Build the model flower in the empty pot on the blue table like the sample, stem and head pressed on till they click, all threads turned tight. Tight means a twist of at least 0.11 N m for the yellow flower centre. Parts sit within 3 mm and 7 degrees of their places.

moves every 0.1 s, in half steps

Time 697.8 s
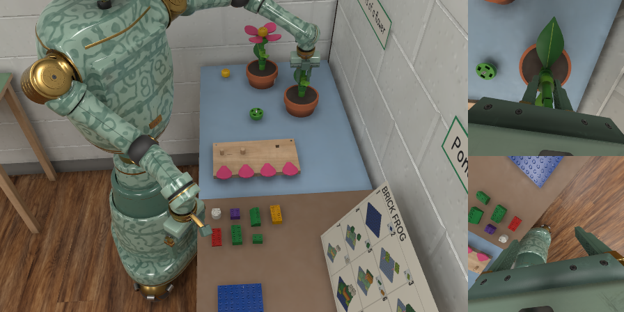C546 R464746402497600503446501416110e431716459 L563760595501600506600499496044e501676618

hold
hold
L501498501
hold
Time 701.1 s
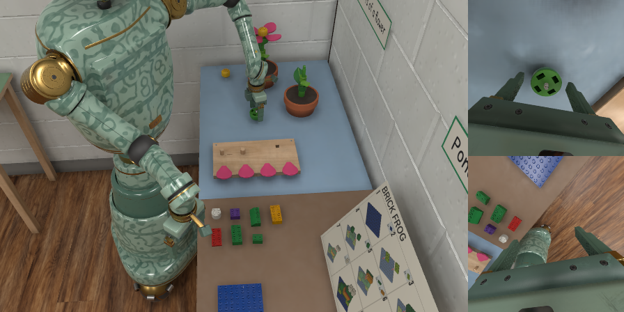C546 R464746402497600503446501416110e431716459 L516790582500600500530500405084e494681624

L500518500
L501506499
hold
hold
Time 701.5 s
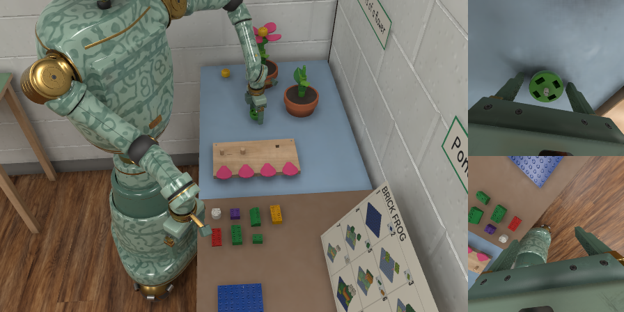C546 R464746402497600503446501416110e431716459 L516793581500600500530500405084e494683623

L500498500500500500460
L499498501500500500460
L499498501500500500460
L500500500500500500460
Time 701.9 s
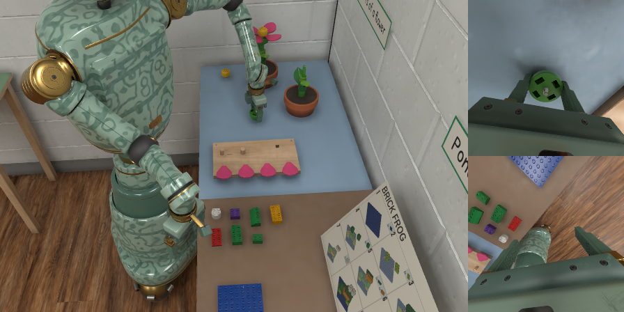C546 R464746402497600503446501416110e431716459 L516793582500600500530500405057e494683623

L499500499500500500490
L499500499500500500490e506496497
L500500500500500500490
hold
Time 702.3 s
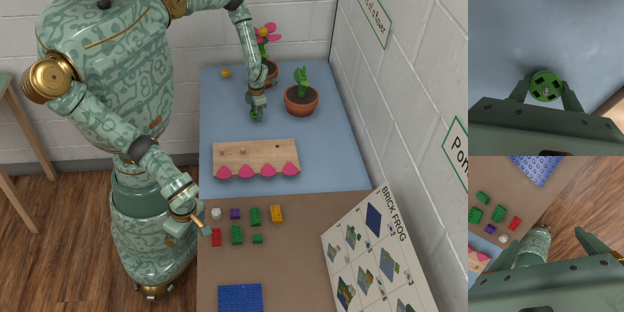C546 R464746402497600503446501416110e431716460 L516793581500600500530500405057e495682622

hold
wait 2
L497488500
L499472501
L504448501500502500500
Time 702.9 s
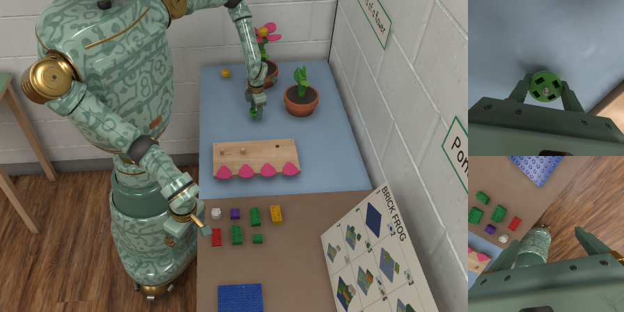C546 R464746402497600503446501416110e431716460 L516789582500600500530500405057e495680623

L511428503
L520410505500502500500
L531398511500504500500
L543394513500506500500
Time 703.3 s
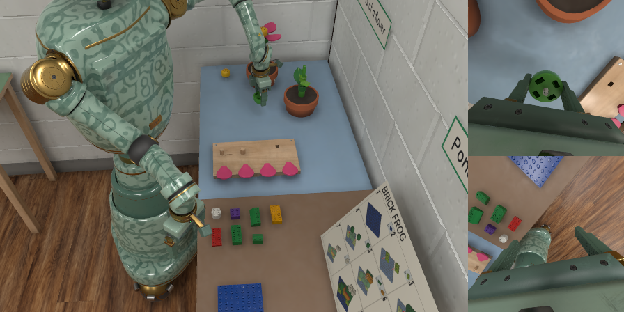C546 R464746402497600503446501416110e431716460 L520772583500600501528500404057e493668628

L550398514500506500500
L558404517500506500500
L565408518500508500500
L573414520500510500500
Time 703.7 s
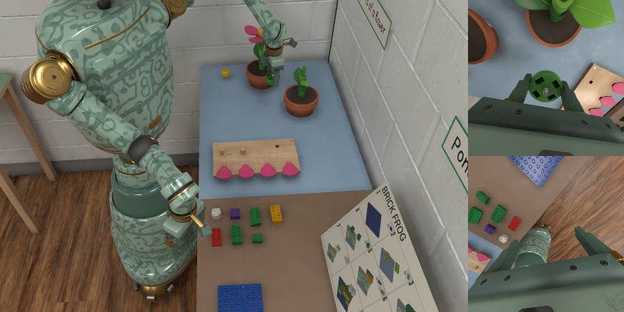C546 R464746402497600503446501416110e431716460 L534750587500600500522500403057e490659631

L577418521500510500500
L581424522500508500500
L587430525500510497500
L591440526500510497500
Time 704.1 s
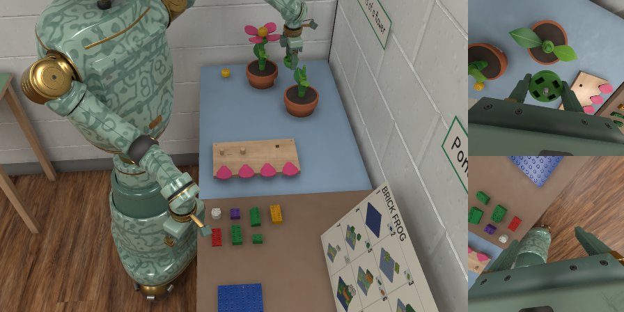C546 R464746402497600503446501416110e431716460 L550736591501600500516500401057e492659630

L594450526501510499500
L577480521501510499500
L557510516
L530516509501504499500
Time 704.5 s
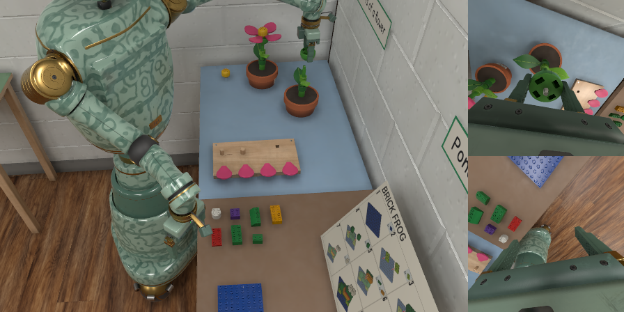C546 R464746402497600503446501416110e431716460 L566731595501600500510499400057e499667623

hold
hold
L497500500
hold
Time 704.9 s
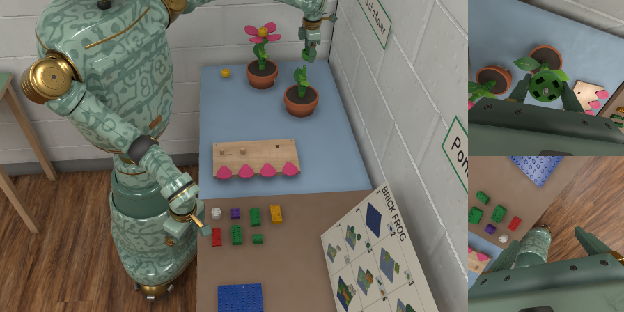C546 R464746402497600503446501416110e431716460 L567732596501600500509500400057e500668622

hold
L486502497501500501500
L476508493500500503500
L480524495500500503500
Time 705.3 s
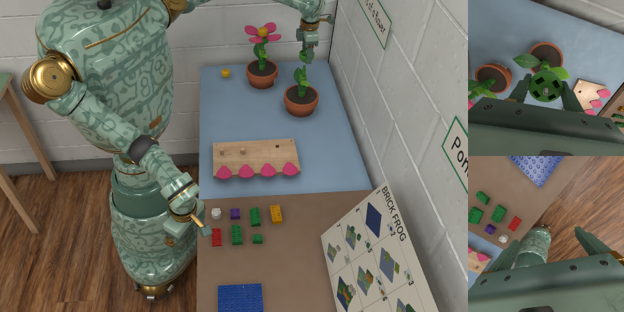C546 R464746402497600503446501416110e431716460 L564733595500600500509500400057e499667623

L493538499
L500538500
L500528500
L499514501
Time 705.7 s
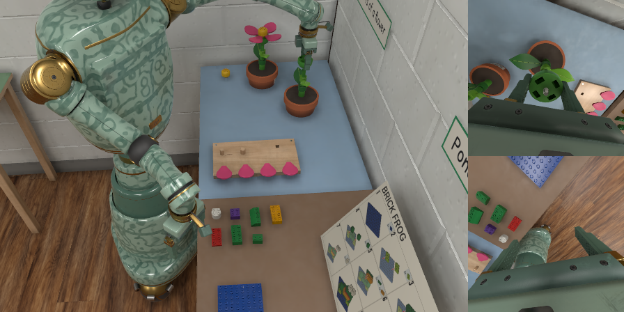C546 R464746402497600503446501416110e431716460 L564740595499600501509501400057e499669622

L500508500
hold
hold
L499512499
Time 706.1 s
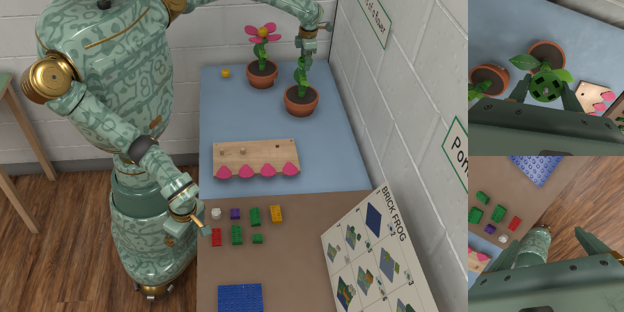C546 R464746402497600503446501416110e431716460 L564740595499600501509501400057e499669622

L500520500
L500524500
L500528500
L500532500
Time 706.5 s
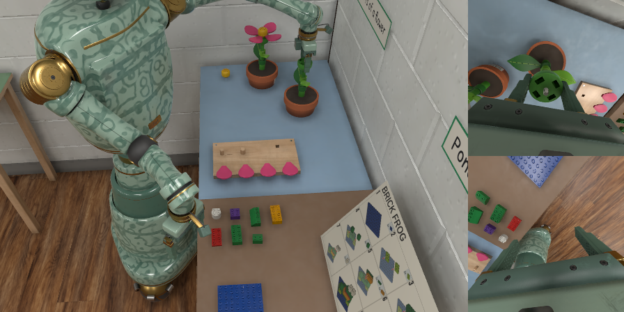C546 R463746402497600503446501416110e431716459 L564743595500600501509501400057e500670622

L500530500
L500532500
hold
hold
L500524500
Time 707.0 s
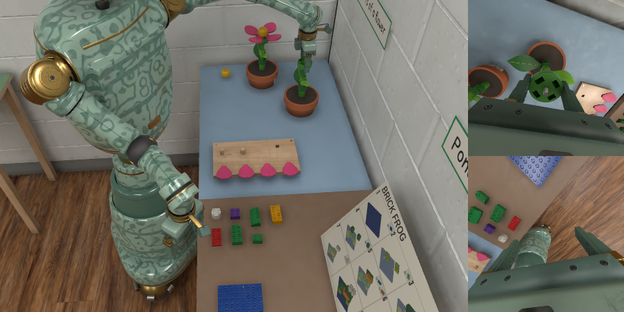C546 R463746402497600503446501416110e431716459 L564743595501600500509500400057e500671622

L499514499
L500504500
L500498500
L499496499
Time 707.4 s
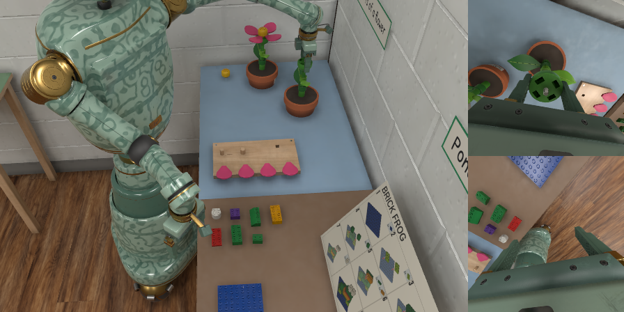C546 R464746402497600503446501416110e431716460 L564743595499600501509501400057e499670622

hold
hold
L500496500500500500521
hold
hold
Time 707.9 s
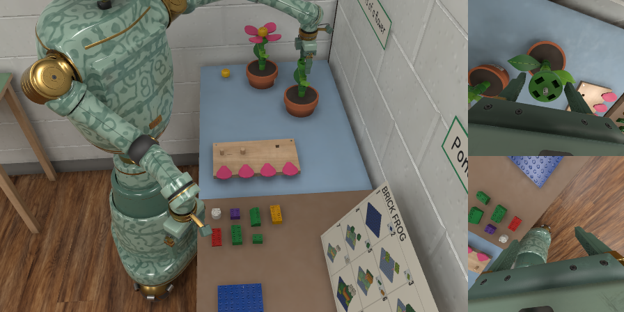C546 R464746402497600503446501416110e431716460 L564742595500600501509501400078e499670622

hold
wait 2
L499476499
L499454499
L499442501
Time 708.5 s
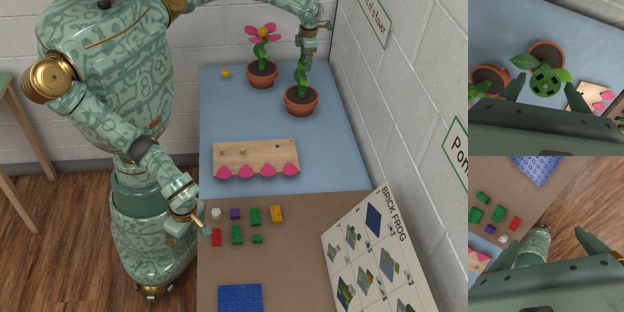C546 R464746402497600503446501416110e431716460 L564738595500600501509501400078e499668623

L496444499500502500500
L485450483500510500500
L471456464500518500500
L454472444500528500500
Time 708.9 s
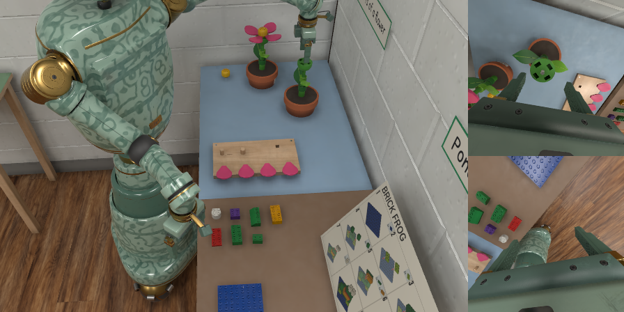C546 R464746402497600503446501416110e431716460 L561727591500600501502501400078e498665625

L441490432500534500500
L433508422500538503500
L433518419500540503497
L432526418500540500500
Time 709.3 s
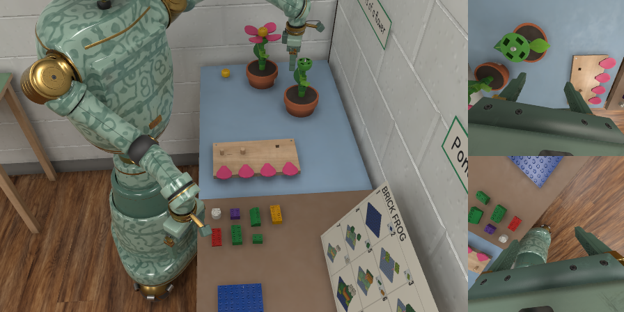C546 R464746402497600503446501416110e431716460 L548727576500600501476501403075e497664625

L430532417500538500500
L432536418499538501500e519524477
L433538419499536501500
L433538419500536500500
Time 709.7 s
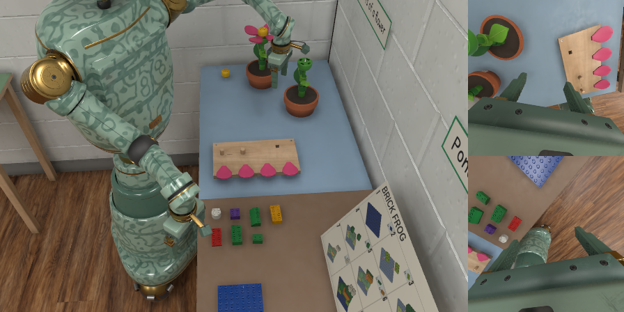C546 R464746402497600503446501416110e431716459 L534734559500600501450501413075e500669622

L432544421500536500500
L435546421499536501500
L436546422499536501497
L436546422500536500500
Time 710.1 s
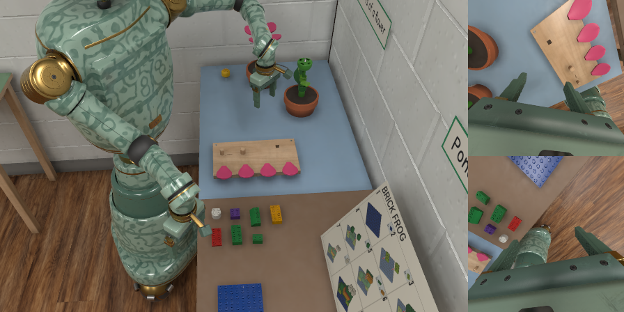C546 R464746402497600503446501416110e431716459 L521744543500600501429500429075e505680612

L435548424500536500500
L436548425500534500500
L436550425500534500500
L438552424499536499500
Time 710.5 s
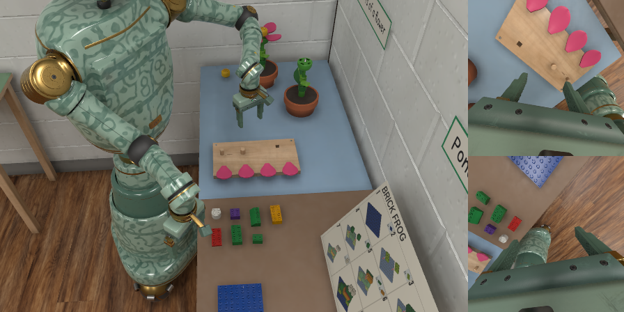C546 R464746402497600503446501416110e431716459 L507754527500600501414501450072e508693598

L436554425499536499500
L438552426500536500500
L438554426500536500500
L440556426500536500500
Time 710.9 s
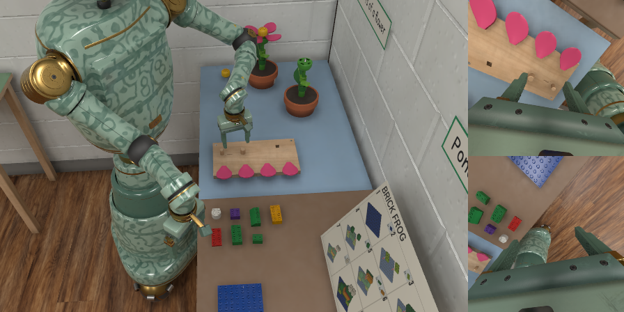C546 R464746402497600503446501416110e431716459 L496764513500600501404501471072e505705581

L442558431499534499500
L454560447497526500500
L470558465499518501500
L487536485500510500500
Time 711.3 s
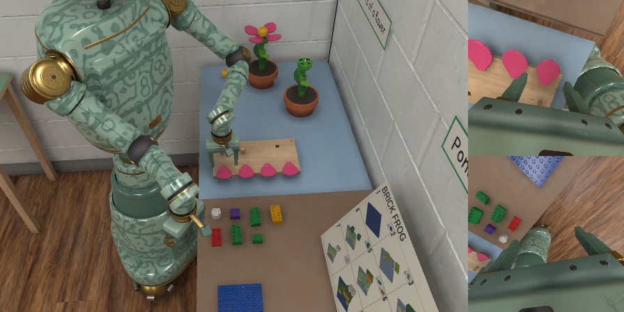C546 R464746402497600503446501416110e431716459 L485777500500600500400500492072e499714569

L496512496
hold
hold
hold
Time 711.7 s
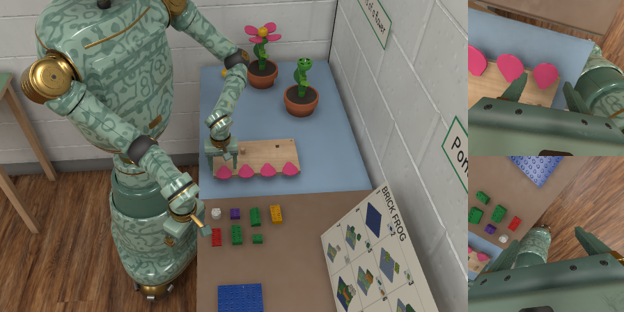C546 R464746402497600503446501416110e431716459 L484780499501600500400501495072e499715568

hold
L501516499500498500500
L500534497500496500500
L499542499
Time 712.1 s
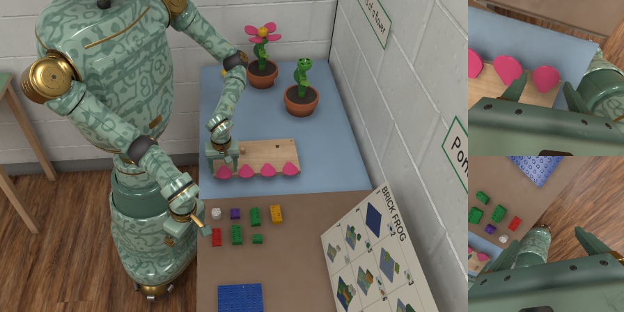C546 R464746402497600503446501416110e431716459 L484785498500600501400500494072e498716568

L499540499
L500528500
L500516500
L500506500
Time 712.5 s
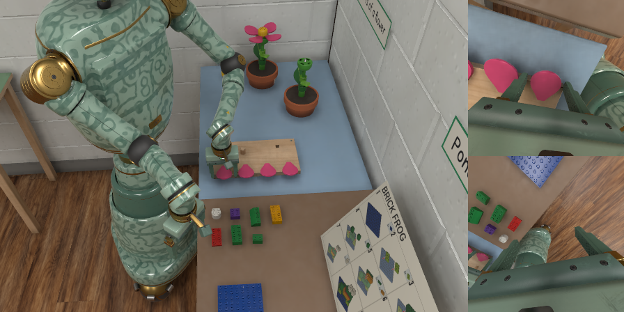C546 R464746402497600503446501416110e431716459 L484790498500600501400500494072e495718567

L500502500
hold
L500502500499500499477
hold
hold
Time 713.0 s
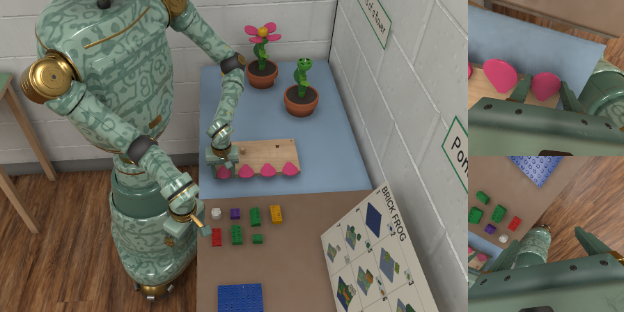C546 R464746402497600503446501416110e431716459 L483790498500600500400500494053e495718567

hold
hold
hold
L503494503
L503486503
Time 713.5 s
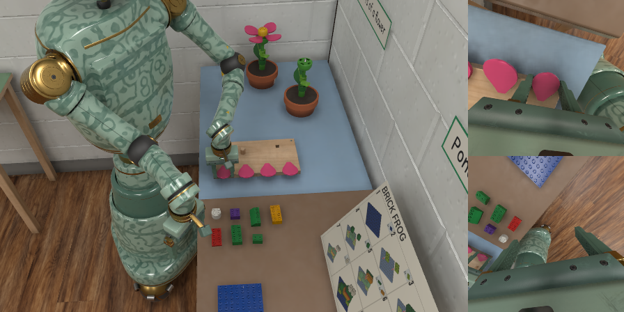C546 R464746402497600503446501416110e431716459 L484790498500600500400500494050e495718567

L500476500
L500468500
L504450504500498500500
L509432511500496500500
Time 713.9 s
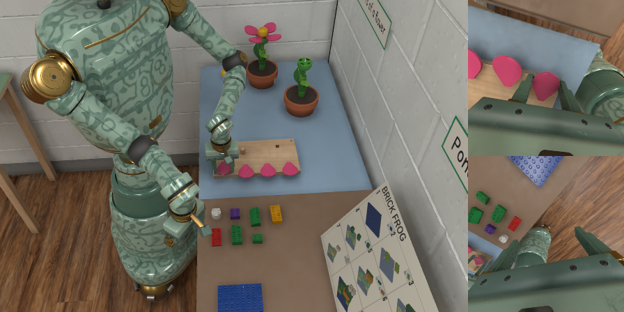C546 R464746402497600503446501416110e431716459 L484783498501600500400501493050e498716568

L526422528500492500500
L546420547501488501500
L562424559501484501500
L566432564500482500500
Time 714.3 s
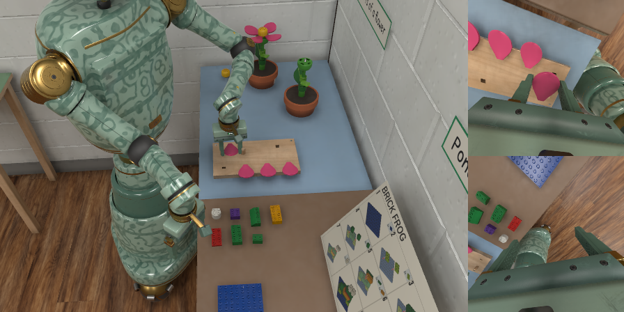C546 R464746402497600503446501416110e431716459 L491768505501600500401501487050e505706578

L569440566500480500500
L569444569501480501500
L571446571501482501500
L575448572500482500500
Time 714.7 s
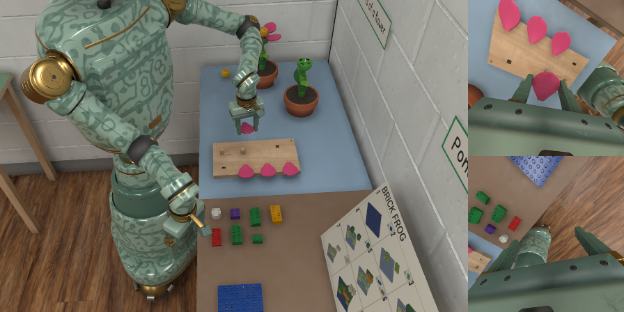C546 R464746402497600503446501416110e431716459 L508754521500600500404500472050e509694593

L575452572500482500500
L574454573500480500500
L574456573500480500500
L575458572503482500500
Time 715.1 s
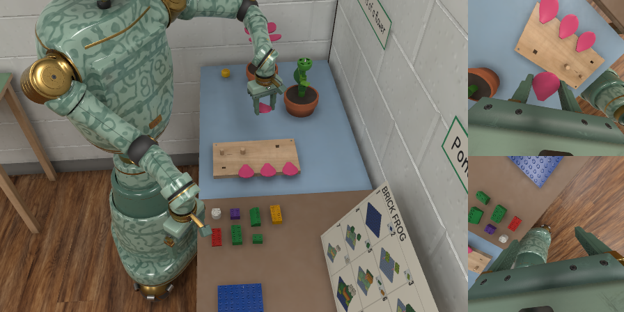C546 R464746402497600503446501416110e431716459 L524745536500600500409500458050e508683607

L577460573503482500500
L578460575500480500500
L577460576500480500500
L577462576500480500500
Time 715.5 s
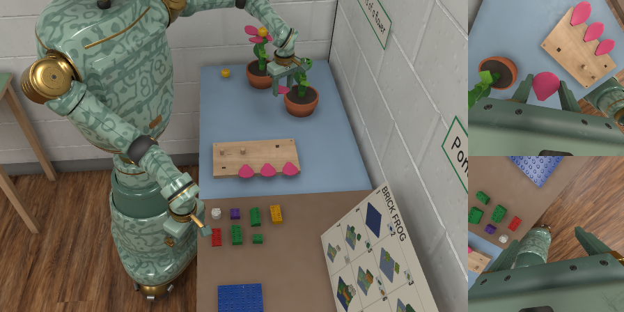C546 R464746402497600503446501416110e431716459 L540736552500600500416500446050e505675614

L578466575501480499500
L579468576501480499500
L578468578501480499500
L578470578500480500500
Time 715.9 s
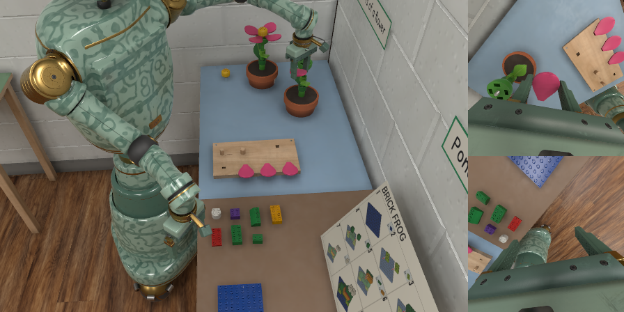C546 R464746402497600503446501416110e431716459 L557730568500600501424500435050e504671617

L578476578501480499500
L577482573501480499500
L562502559501482499500
L545520543501486499500
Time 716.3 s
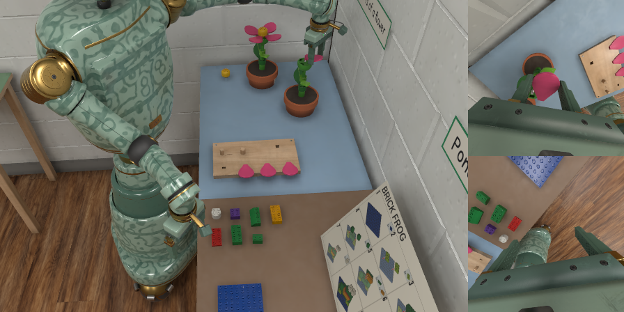C546 R464746402497600503446501416110e431716459 L572726583499600500434500425050e507671613

L523520522
L507508507
hold
hold
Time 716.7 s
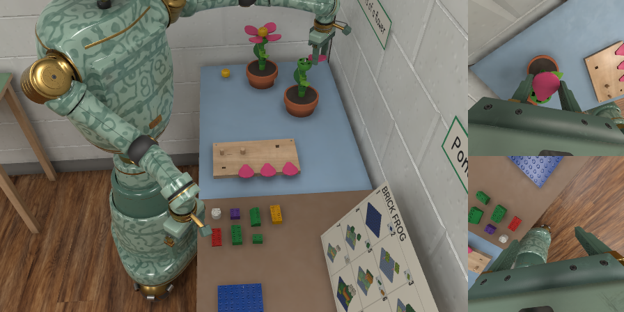C546 R464746402497600503446501416110e431716459 L575729586500600501437500423050e508672611

hold
hold
L500500497
hold
hold
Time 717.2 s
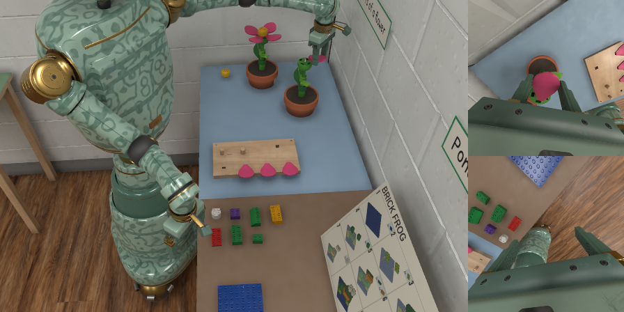C546 R464746402497600503446501416110e431716459 L575729585500600501437501423050e508673611

hold
L499502501501498501500
L500506500
L500512500501498501500
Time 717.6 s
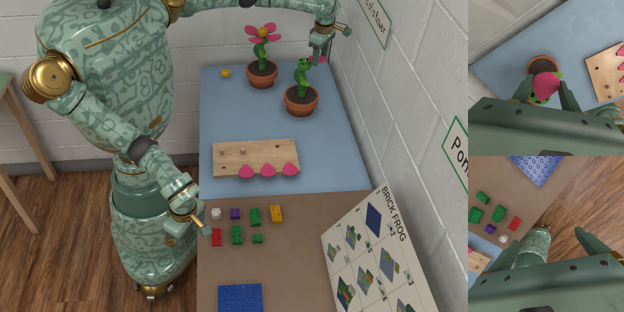C546 R464746402497600503446501416110e431716459 L575730585499600502437501422050e508673610

L500516500
L499516499
L499512499
L497510500
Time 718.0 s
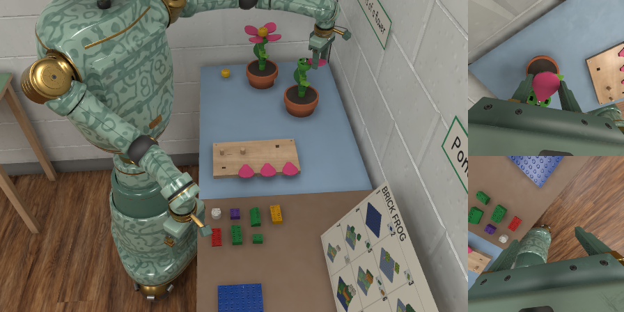C546 R464746402497600503446501416110e431716459 L575733585499600502438501422050e509674610

L499510501
L499514501
L499514501
L499510501
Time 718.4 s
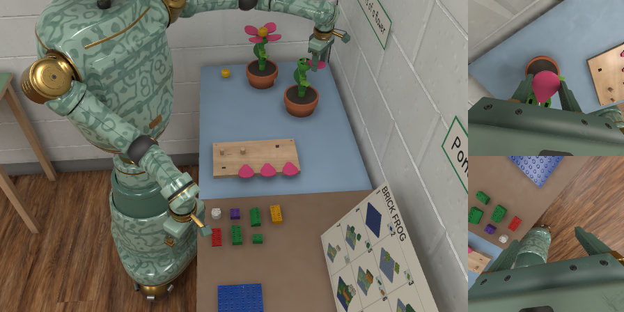C546 R464746402497600503446501416110e431716459 L575736585499600502438501422051e508675609

hold
L499502501500500500496
hold
hold
hold
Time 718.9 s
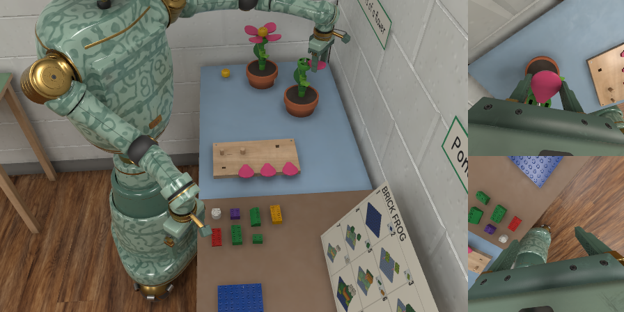C546 R464746402497600503446501416110e431716459 L575736585499600502437501422054e508675609

L499490501
L499478501
L499470501500500500490
L497476500
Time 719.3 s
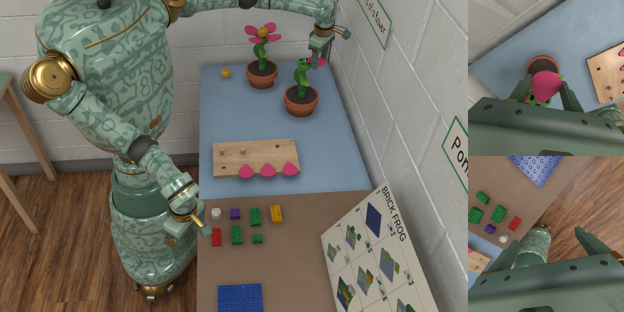C546 R464746402497600503446501416110e431716459 L575732585499600502437501422055e508674610

L499486499
hold
hold
hold
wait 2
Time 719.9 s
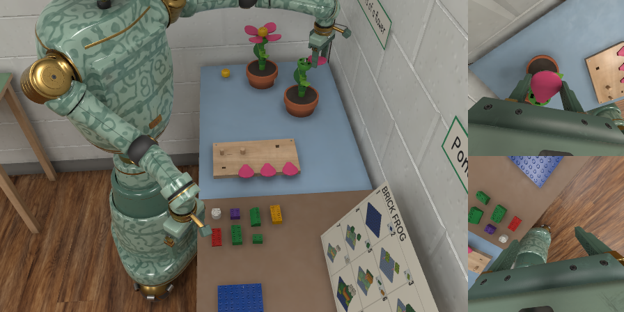C546 R464746402497600503446501416110e431716459 L575731585499600502437501422056e508673610

L500500500490500490500
L501502501480498483500
L500502503483498486500
L499502501
